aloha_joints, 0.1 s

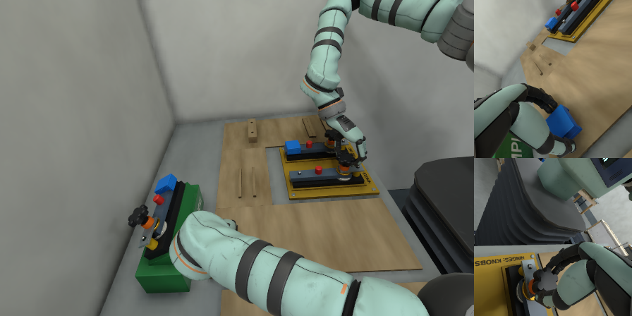R joints 99 79 -110 128 142 -53 -70, 310 -184 83, 0 0 -100, -57 82 0, 33, tips 12 16 104, 20 62 105, 6 62 105. L joints 77 22 -58 42 124 -78 -47, 606 28 22, 1 0 -100, 2 100 0, 53, tips 13 -6 105, 20 -72 105, 5 -72 105. Torso joints 222. Base. Camera 533 331 501, 9 -79 -60, -99 -2 -11
[1.340, 0.388, -1.011, 0.736, 2.169, -1.359, -0.813, 0.66, 0.013, -0.006, 0.105, 0.020, -0.072, 0.105, 0.005, -0.072, 0.105, 1.725, 1.378, -1.917, 2.242, 2.487, -0.933, -1.227, 0.41, 0.012, 0.016, 0.104, 0.020, 0.062, 0.105, 0.006, 0.062, 0.105, 0.222, 0.000, 0.000, 0.000]

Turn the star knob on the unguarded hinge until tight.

[1.341, 0.388, -1.011, 0.736, 2.169, -1.360, -0.812, 0.67, 0.012, -0.006, 0.104, 0.020, -0.072, 0.105, 0.005, -0.072, 0.105, 1.796, 1.484, -2.055, 2.359, 2.236, -0.597, -0.912, 0.22, 0.014, 0.038, 0.098, 0.019, 0.050, 0.102, 0.004, 0.052, 0.102, 0.221, 0.000, 0.000, 0.000]
